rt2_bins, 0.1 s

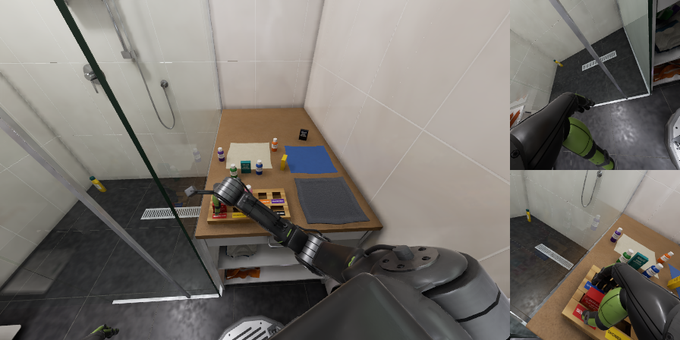R 516 -86 883, 7 23 -97, 96 -30 0, 51, tips 15 14 125, 21 79 125, 4 80 125, -13 80 122, -27 82 110. L 281 321 723, -17 0 -98, -98 0 17, 96, tips 15 12 123, 21 -106 124, 4 -106 125, -13 -107 122, -28 -104 102. Base. Head -27 42. Camera 96 -36 1423, 66 -34 -67, -45 -89 0

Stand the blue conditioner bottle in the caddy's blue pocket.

0 128 128 136 128 128 128 121 128 128 128 128 128 128 128 128 128 128 128 128 128 128 128 128 128 128 128 128 128 0 128 128 128 128 128 128 128 128 128 128 128 128 128 128 128 128 128 128 128 128
